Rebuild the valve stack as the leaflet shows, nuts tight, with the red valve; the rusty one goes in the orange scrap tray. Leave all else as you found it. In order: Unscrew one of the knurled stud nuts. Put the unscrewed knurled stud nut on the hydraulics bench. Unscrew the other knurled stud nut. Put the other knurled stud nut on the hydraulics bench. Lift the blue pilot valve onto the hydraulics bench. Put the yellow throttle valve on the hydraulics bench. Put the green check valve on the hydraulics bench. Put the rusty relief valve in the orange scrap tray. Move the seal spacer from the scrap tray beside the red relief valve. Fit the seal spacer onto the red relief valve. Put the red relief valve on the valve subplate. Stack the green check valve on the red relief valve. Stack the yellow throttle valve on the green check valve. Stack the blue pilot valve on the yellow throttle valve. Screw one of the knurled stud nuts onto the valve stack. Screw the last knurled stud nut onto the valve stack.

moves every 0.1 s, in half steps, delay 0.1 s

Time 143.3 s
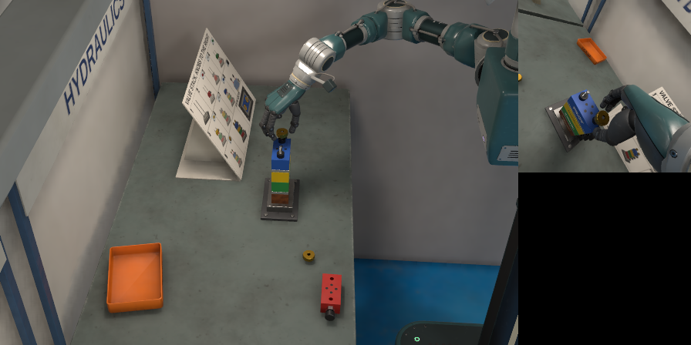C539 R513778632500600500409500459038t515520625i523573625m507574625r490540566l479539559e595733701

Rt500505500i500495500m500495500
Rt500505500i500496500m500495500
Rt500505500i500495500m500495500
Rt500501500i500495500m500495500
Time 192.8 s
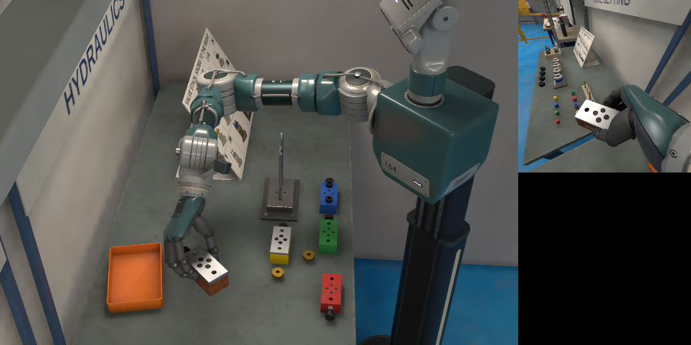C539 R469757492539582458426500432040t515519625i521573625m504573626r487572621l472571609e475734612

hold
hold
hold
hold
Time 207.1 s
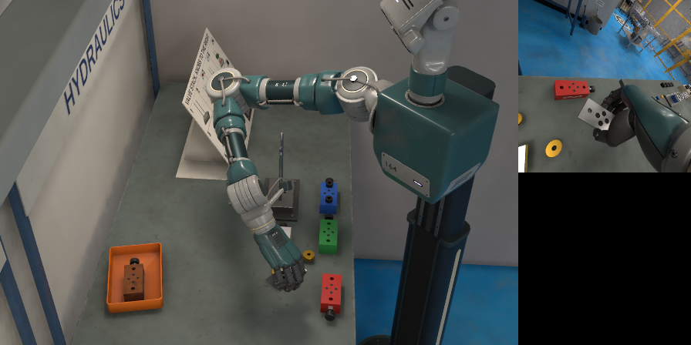C539 R513807531502600502568500426041t515518624i521574626m504574625r488574622l472570609e481742625

hold
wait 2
R525498496500484500500
R548498491500468500500
R562498491500460500500
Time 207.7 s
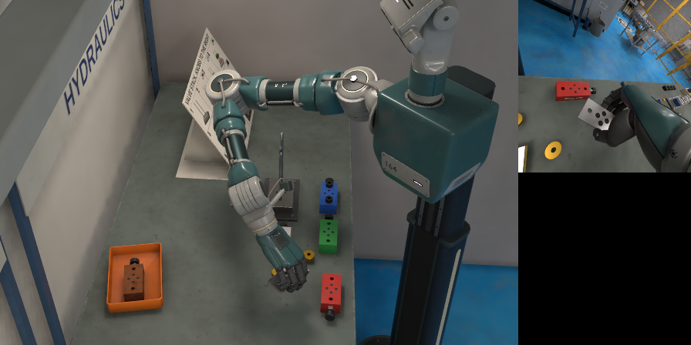C539 R515807531502600502573500431041t515518624i521574626m504574625r488574622l472570609e481743624

R560498492500460500500
R560498492501460499500t502515498
R560498492501460499500e488512441
R560498492500460500500
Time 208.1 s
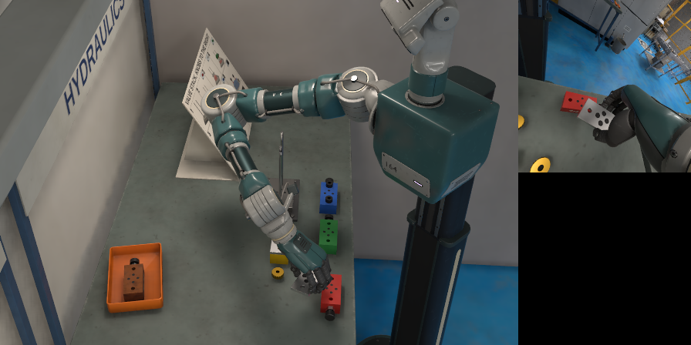C539 R527807529502600503589500454041t516518624i521574626m504574625r488574622l472570609e478747614

R560498492500460500500
R555498492500462500500
R546502493500468500500
R532516497500478500500
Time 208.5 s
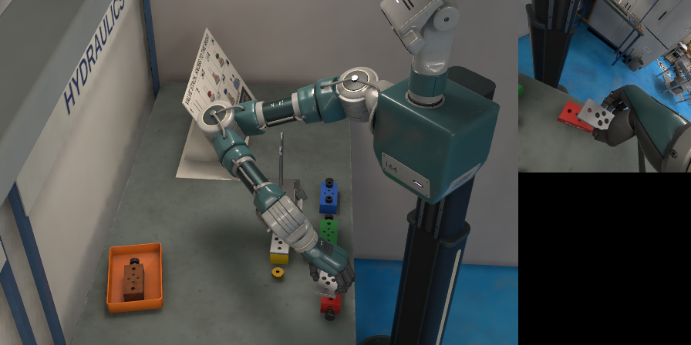C539 R539807527500600503599500483041t516518625i521574626m504574625r488574622l472570609e477751598

R523528499
R511530499500496500500t500515497i499492498m501495499
R506522500
R503518500
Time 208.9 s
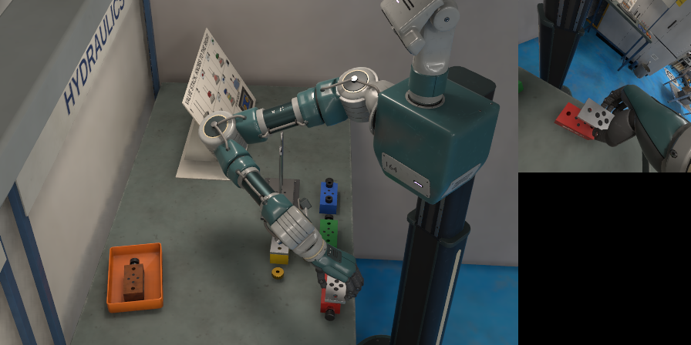C539 R542812527500600504599500488041t516518624i521574625m504574625r488574622l472570609e478754595

R503514500
R503510500
hold
R503500500
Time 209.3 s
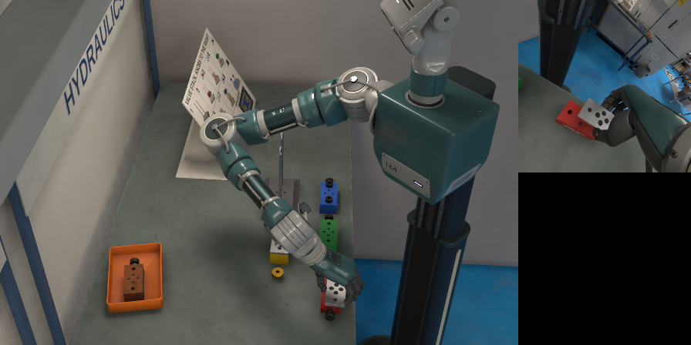C539 R542815527500600503599500488041t516518624i520574625m505574625r488574622l472570609e478755595

hold
Rt499515498
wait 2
R498506520500498500500
R494514537501494501500
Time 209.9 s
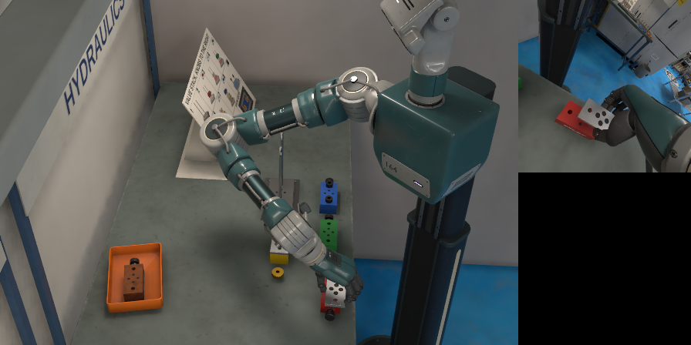C539 R542815527500600503599500488041t516518625i520574625m505574625r488574622l472570609e478755595

R493520542503494500500
R496522531
R500520516500498500500
R502516504
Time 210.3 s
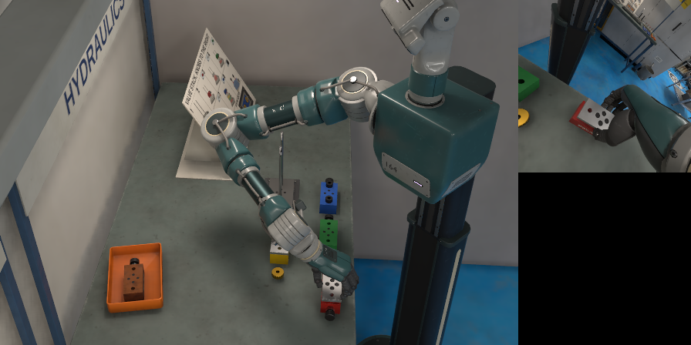C539 R540819535500600504600500491041t515518625i520574625m505574625r488574622l472570609e479755602

hold
hold
hold
hold
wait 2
